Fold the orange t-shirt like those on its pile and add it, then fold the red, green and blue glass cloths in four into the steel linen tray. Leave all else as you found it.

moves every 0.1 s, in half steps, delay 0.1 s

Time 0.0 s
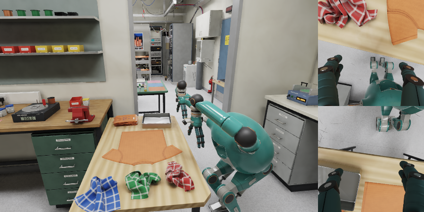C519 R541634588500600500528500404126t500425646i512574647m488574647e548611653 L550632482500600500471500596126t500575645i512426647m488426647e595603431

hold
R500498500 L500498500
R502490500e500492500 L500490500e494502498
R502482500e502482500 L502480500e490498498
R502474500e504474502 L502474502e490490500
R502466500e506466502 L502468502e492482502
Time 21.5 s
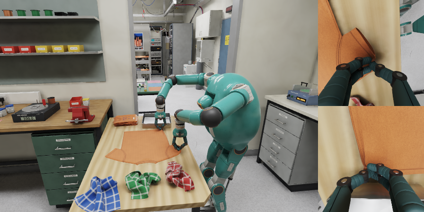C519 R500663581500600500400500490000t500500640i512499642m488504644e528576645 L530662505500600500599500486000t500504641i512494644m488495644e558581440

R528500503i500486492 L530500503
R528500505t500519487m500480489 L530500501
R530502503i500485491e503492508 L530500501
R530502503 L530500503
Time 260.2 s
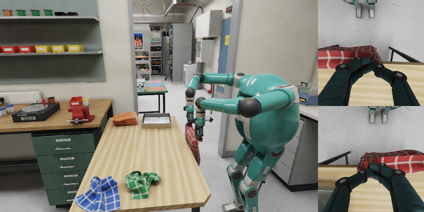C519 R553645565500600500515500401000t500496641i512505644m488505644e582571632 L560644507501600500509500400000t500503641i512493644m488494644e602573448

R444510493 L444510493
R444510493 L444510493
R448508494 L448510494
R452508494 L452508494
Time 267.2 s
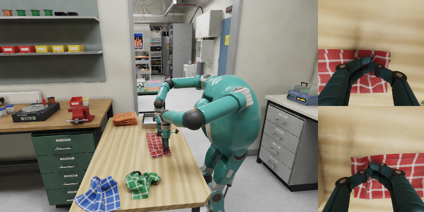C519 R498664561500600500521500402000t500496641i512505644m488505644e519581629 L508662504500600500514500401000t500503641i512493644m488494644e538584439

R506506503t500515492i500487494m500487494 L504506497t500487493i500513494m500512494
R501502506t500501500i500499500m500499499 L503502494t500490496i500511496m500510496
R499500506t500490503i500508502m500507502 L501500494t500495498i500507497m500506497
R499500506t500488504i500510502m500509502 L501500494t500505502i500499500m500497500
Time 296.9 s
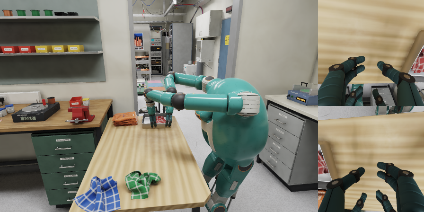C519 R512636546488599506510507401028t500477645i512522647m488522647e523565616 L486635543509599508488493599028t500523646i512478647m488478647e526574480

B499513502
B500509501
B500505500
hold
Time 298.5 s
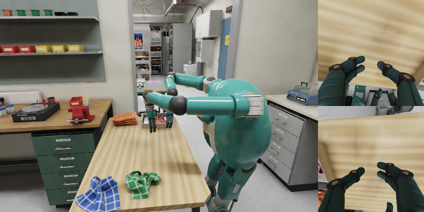C519 R513636540488599506510507401028t500477645i512522647m488522647e524565610 L484632515504600505475497597028t500523646i512478647m488478647e523571452

L494496433496488503500
L494498433496488503500
L496500435496488503500
L498500433496488503500
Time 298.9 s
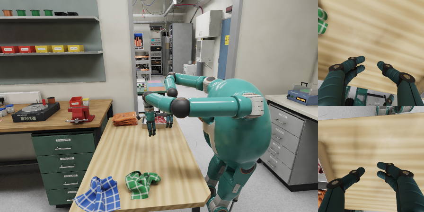C519 R513636540488599506510507401028t500477645i512522647m488522647e524565610 L483631501501600502466499594028t500523646i512478647m488478647e523569439

L498500433496488502500
L498502431498488500500
L498506431500488498500
L498508433500488500500t500499500
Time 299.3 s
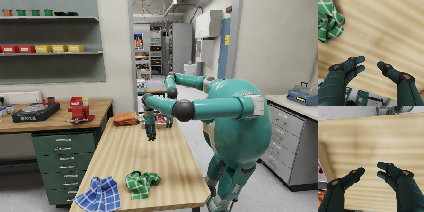C519 R513636540488599506510507401028t500477645i512522647m488522647e524565610 L483631488500600500459500591028t500523646i512478647m488478647e525568427

L498510433500488500500
L500514432500488500500
L500518430500488500500
L500518434500490500500
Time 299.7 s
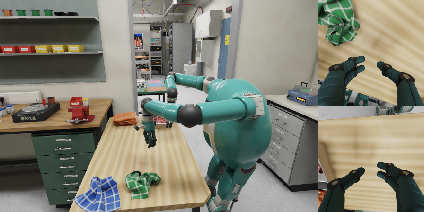C519 R513636540488599506510507401028t500477645i512522647m488522647e524565610 L483634473500600500451500587027t500522646i512478647m488478647e529569415

L500520432500490498500
L500522432500488498500
L502524430498488500500
L503522438498490500500
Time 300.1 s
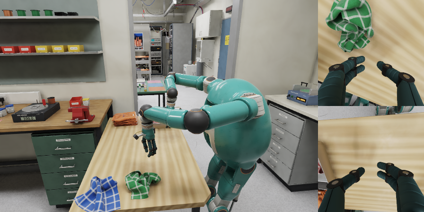C519 R513636540488599506510507401028t500477645i512522647m488522647e524565610 L483639457500600500443500582027t500522646i512478647m488478647e534571405

L503514462500492500500
L500506486
hold
hold
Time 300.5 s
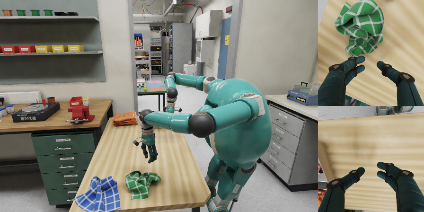C519 R513636540488599506510507401028t500477645i512522647m488522647e524565610 L483641450500600500439500579027t500522646i512478647m488478647e537572400

hold
hold
L500504500500488500500
L498508500500476500500
L498510500500470500500
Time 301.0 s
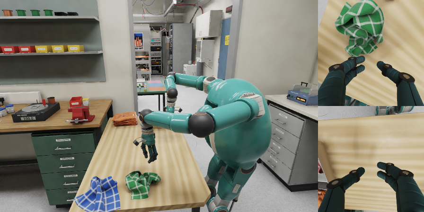C519 R513636540488599506510507401028t500477645i512522647m488522647e524565610 L483641450500600500437500578027t500522646i512478647m488478647e537572400

L498512500500470500500
L498514498498470498500
L498516498498470498500
L500516500500470500500
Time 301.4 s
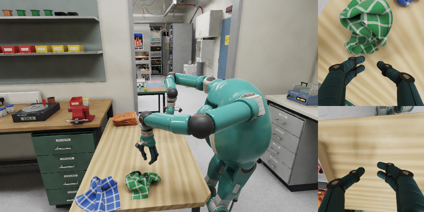C519 R513636540488599506510507401028t500477645i512522647m488522647e524565610 L483644450501600500421501562027t500522646i512478647m488478647e537574401

L500518500500470500500
L500518498500470498500
L498520498500470498500
L498520498500470500500
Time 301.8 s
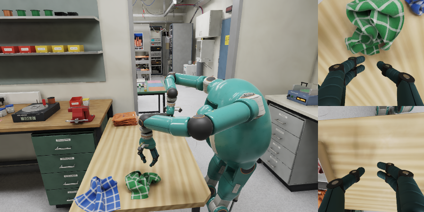C519 R513636540488599506510507401028t500477645i512522647m488522647e524565610 L483648449501600500410501543027t500522646i512478647m488478647e536576401

L500520498500470500500
L500520500500470500500
L500522500498472500500
L500526498498478498500
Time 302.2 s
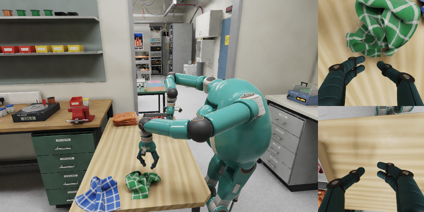C519 R513636540488599506510507401028t500477645i512522647m488522647e524565610 L483652449502600500402502521027t500522646i512478647m488478647e536578402

L500528498500482498500
L500528496500484500500
L500528496500488500500
L500524500500494500500
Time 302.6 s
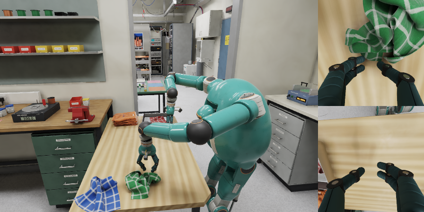C519 R513636540488599506510507401028t500477645i512522647m488522647e524565610 L483658449502600500400502506027t500522646i512478647m488478647e536581402

L500522500
L500518500
L500516500
L500514500
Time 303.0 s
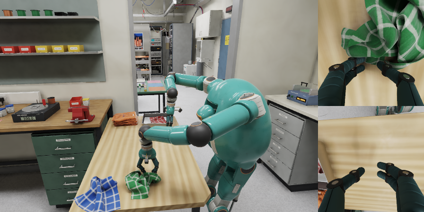C519 R513636540488599506510507401028t500477645i512522647m488522647e524565610 L483662448503600500400503504027t500522646i512478647m488478647e536584403

L500512500
hold
Lt500501500i500501499
hold
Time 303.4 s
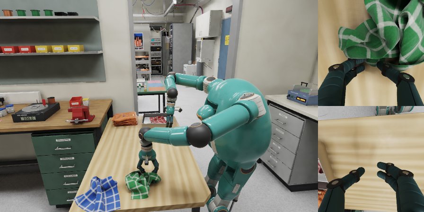C519 R513636540488599506510507401028t500477645i512522647m488522647e524565610 L483664448502600500400502504026t500522645i512478647m488478647e536585404

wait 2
Lt500502501
Lt500499501i500502501m500503500
L502506500500500498500t500494498i500505499m500506498
L500506500t500486495i500511497m500512496
Lt500482493i500514495m500514495
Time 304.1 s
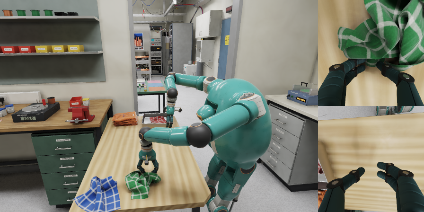C519 R513636540489599506510507401028t500477645i512522647m488522647e524565610 L482664449502600500400502503022t500520645i512480646m488481646e536585404

Lt500490497i500508498m500509498
Lt500498500i500502500m500503500
L500500500t500502502i500500501m500500501
Lt500504503i500499502m500498502
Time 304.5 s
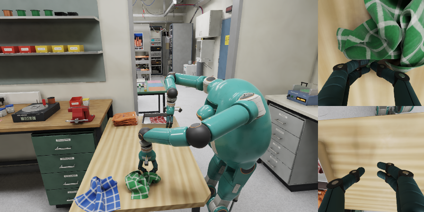C519 R513636540488599506510507401028t500477645i512522647m488522647e524565610 L482665448503600500400503504000t500508641i512490644m488491644e536585404

L498502500t500503502
Lt500502502
L498504500t500496499i500504499m500505499
L496504500t500489495i500509497m500510496
Lt500481489i500516493m500517492
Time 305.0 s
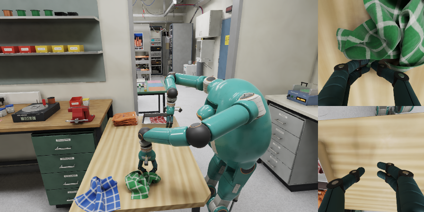C519 R513636540488599506510507401028t500477645i512522647m488522647e524565610 L482665448503600500400503503000t500508642i512491644m488492645e536585404

L498504500t500478487i500519492m500518491
Li500519491m500518491
hold
Lt500480487i500521490
hold
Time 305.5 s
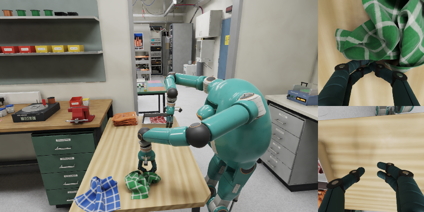C519 R513636540488599506510507401028t500477645i512522647m488522647e524565610 L482665448503600500400503503000t500504641i512491644m488497643e536585404

hold
L502494502
L502480504
L501464508500500502500m500515492
L503456508e499468494
L505452509500500502500t500480488
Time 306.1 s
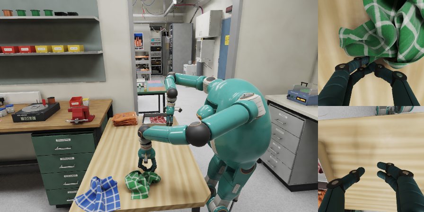C519 R513636540489599506510507401028t500477645i512522647m488522647e524565610 L482662449503600500400503503000t500503640i512491645m488499642e535583404

L503448508
L503450508
L503454508i500522489
L501462506500500502500m500514493
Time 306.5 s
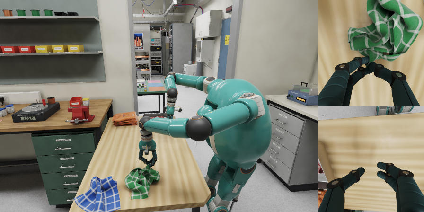C519 R513636540488599506510507401028t500477645i512522647m488522647e524565610 L483651451501600500400501503000t500502641i512491645m488499642e535577402

L501470506
L502484502m500514492
Lt500480487i500523488
L500500500
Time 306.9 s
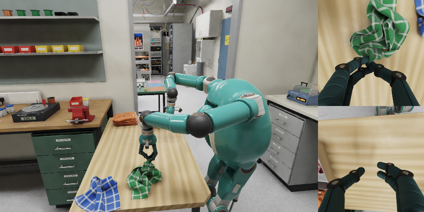C519 R513636540488599506510507401028t500477645i512522647m488522647e524565610 L483644452500600500400500503000t500502641i512491645m488499643e536573402

hold
hold
R498498500496502498500m500501500 L500486500
R494498497495506493500t500499500i500501500 L500472500
R492496499493508491500m500501500 L500464500
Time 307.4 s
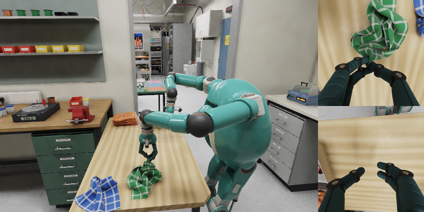C519 R513636540490599504509505401028t500477645i512522647m488522647e524565610 L483642452500600500400500503000t500502641i512491645m488499643e536573402

R492496497491508491500t500499500m500501500 L500466500
R492496497491510491500 L500464502
R490498499489510489500t500499500i500501500m500501500 L500464502
R490496499489510489500 L500464500
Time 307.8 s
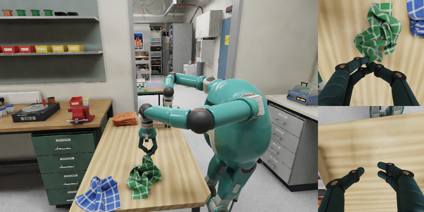C519 R511635539497600499503499400030t500476645i512523647m488523647e525565612 L483634453500600500400500503000t500502641i512491645m488499643e536569402

R490494497488512486500t500499500m500501500 L498464500
R488494497488512486500 L500464502
R488496497488512486500t500499500i500501500m500501500 L500462502
R486496496486514486500 L500460502
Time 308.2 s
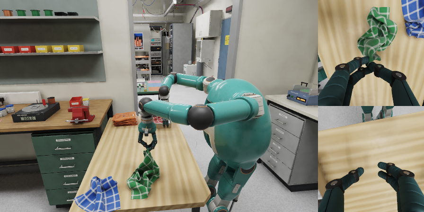C519 R509634538506599490494490401032t500475645i512524647m488524647e527566615 L483626453500600500400500503000t500502641i512491645m488499643e536565402

R486494496484514484500t500499500i500501500m500501500 L500462502
R486494496484516484500 L498460502
R486494496484516484500t500499500i500501500m500501500 L498460502
R486494496484516482500 L500460502
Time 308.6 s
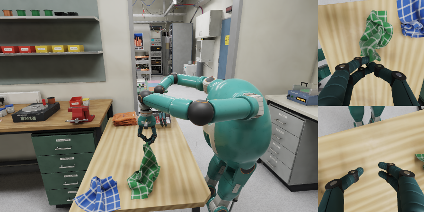C519 R507633537516596477481480404034t500474645i512525647m488525647e529568617 L483617453500600500400500503000t500502641i512491645m488499643e536561402

R486496496484516482500t500499500i500501500m500501500 L500458502
R484494496484516482500 L500458504
R484494496482516482500t500499500i500501500m500501500 L500458504
R484494496482518482500 L499456506
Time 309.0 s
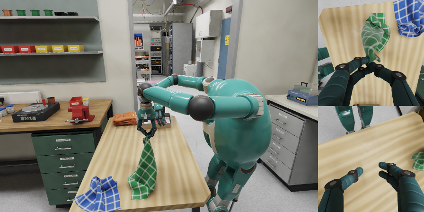C519 R504631536525590464466473410036t500473646i512526647m488526647e530570619 L483609454500600500400500503000t500502641i512491645m488499643e536557403

R484494496482518482500t500499500i500501500m500501500 L501454508
R485494494482518482500 L501452510
R485496494482516480500t500499500i500501500m500501500 L499452510
R484494496482518480500 L499452512
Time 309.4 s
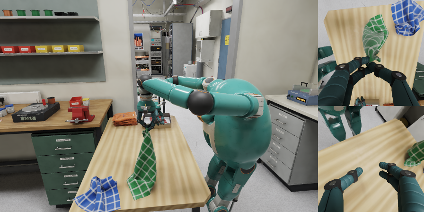C519 R500630535531580449451467419037t500472646i512526647m488526647e531574620 L483598456500600500400500503000t500502641i512491645m488499643e536553405

R486494496482518480500t500499500i500501500m500501500e505512505 L501452512
R486494496482518482500 L500450514
R484494496482518482500t500499500i500501500m500501500 L500450514
R484496496480518480500 L500454514
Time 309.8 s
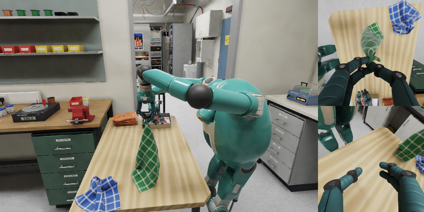C519 R498628533534569436438466430039t500471646i512527647m488527647e532577621 L483589458500600500400500503000t500502641i512491645m488499643e536547409

R484496496480518480500t500499500i500501500m500501500 L498454514
R486496496482518482500 L498454514e503462523
R487494494482518482500t500499500i500502499m500501499 L500454516e507454525
R489494495482518482500 L500454514e505462525
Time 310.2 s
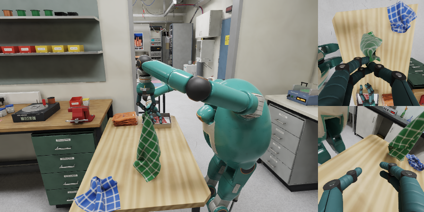C519 R494627532533553422423467445041t500470646i512528647m488528647e534582622 L483578461500600500400500503000t500502641i512491645m488499643e535541413

R487496494482518482500t500499500m500502500e512538501 L500458514e505468525
R486496496484516482500i500501500e514548502 L500462514e503472523
R488496497484516482500t500499500e514548502 L498460514e505470525
R489498495484516482500e514546500 L499464512e503474525
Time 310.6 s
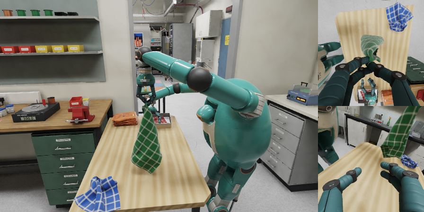C519 R491625531529538412413473460043t500469646i512530646m488530647e536589622 L483569465500600500400500503000t500502641i512491645m488499643e537534418

R489494495484516482500t500499500i500501500m500501500e516544498 L500458514e507472527
R491494495484514484500e516542498 L500462514e505474529
R490496497484514484500t500499500i500501500m500501500e518544498 L500464514e507474529
R488498497486514484500e519544496 L498466514e508472531
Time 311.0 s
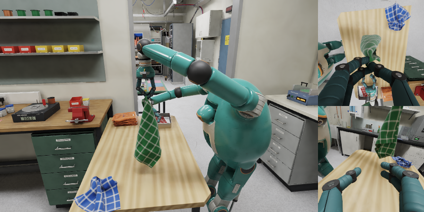C519 R489624530523526406406479471045t500469646i512530646m488530647e539598622 L483561467500600500400500503000t500502641i512491645m488499643e538528424

R489496495486514486500t500499500i500501500m500501500e519542494 L498462514e510470533
R491496495488514486500e519540494 L500464514
R492498497488512486500t500499500i500501500m500501500e519540492 L500468514
R492496497487510488500i500501500e517536492 L498466514
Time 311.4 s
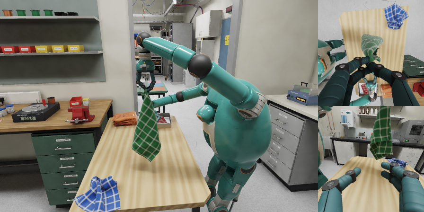C519 R486623529514513402402489484046t500468646i512531646m488531647e543608621 L483553471500600500400500503000t500502641i512491645m488499643e539523431

R492498497489510489500t500499500i500501500m500501500e515530494 L498466516
R494498497491510489500t500499500i500501500e515526496 L500470516e505484539
R494498497491510491500t500499500i500501500m500501500 L500470516e509480541
R495496495493508493500t500499500i500501500m500501500e513522493 L500466516
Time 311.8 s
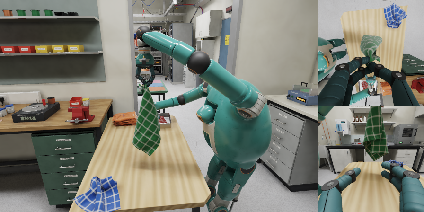C519 R485622528508504400400496492048t500467646i512532646m488532647e546614619 L483546474500600500400500503000t500502641i512491645m488499643e540520438

R496500498493506493500 L500472514
L497488508498500500500
R498496500498502498500 L500492504
hold
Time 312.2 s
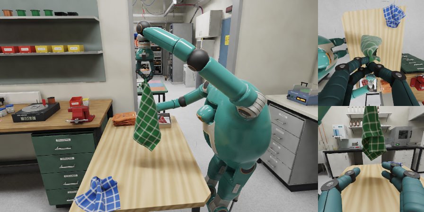C519 R484622527504500400400500496049t500466646i512532646m488532647e548618618 L482541476500600500400500503000t500502641i512491645m488499643e540518446

hold
hold
E500495
E500474
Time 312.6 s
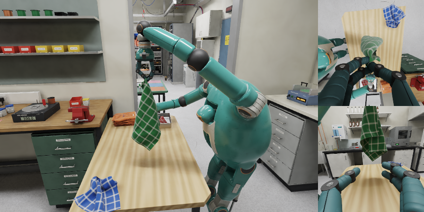C519 R484622527504500400400500496049t500466646i512533646m488533647e549618618 L483541476500600500400500504000t500502641i512491645m488499643e540518446

E500443
E500412
E500396
E500399
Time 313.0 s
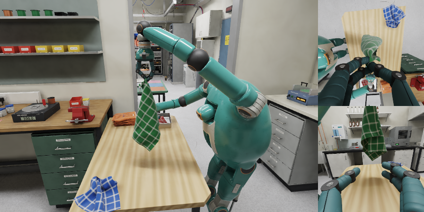C519 R484622527504500400400500496049t500466646i512533646m488533647e549618618 L483541476500600500400500504000t500502641i512491645m488499643e540518446

E500422
hold
hold
hold
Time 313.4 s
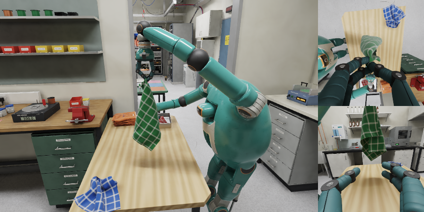C519 R484622527504500400400500496049t500466646i512533646m488533647e549618618 L483541476500600500400500504000t500502641i512491645m488499643e540518446

hold
hold
hold
hold
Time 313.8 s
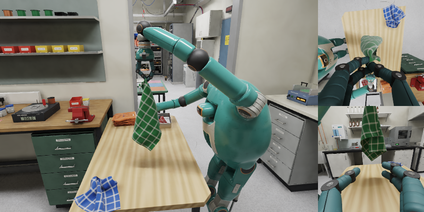C519 R484622527504500400400500496049t500466646i512533646m488533647e549618618 L483541476500600500400500504000t500502641i512491645m488499643e540518446

hold
hold
hold
hold
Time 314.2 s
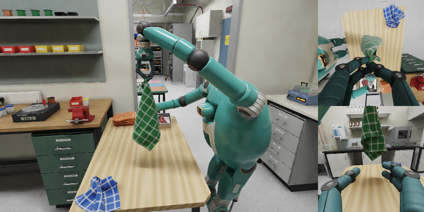C519 R484622527504500400400500496049t500466646i512533646m488533647e549618618 L483541476500600500400500504000t500502641i512491645m488499643e540518446

hold
hold
hold
hold
